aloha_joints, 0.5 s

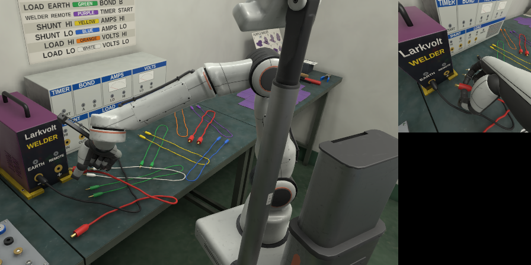R joints -69 7 111 -61 61 122, 387 501 91, 15 47 -87, 83 -54 -15, 3, tips 24 49 154, 28 83 156, 9 64 88, -14 61 79, -31 60 72. Torso joints 370. Base. Camera -485 591 717, 75 -44 -49, -47 -88 8
[-1.206, 0.127, 1.931, -1.072, 1.071, 2.135, 0.02, 0.024, 0.049, 0.154, 0.028, 0.083, 0.156, 0.009, 0.064, 0.088, -0.014, 0.061, 0.079, -0.031, 0.060, 0.072, 0.370, 0.000, 0.000, 0.000]

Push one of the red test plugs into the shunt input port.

[-0.952, 0.153, 1.920, -1.070, 1.000, 2.260, 0.00, 0.028, 0.074, 0.141, 0.031, 0.060, 0.142, 0.009, 0.064, 0.089, -0.014, 0.061, 0.079, -0.031, 0.060, 0.072, 0.370, 0.000, 0.000, 0.000]
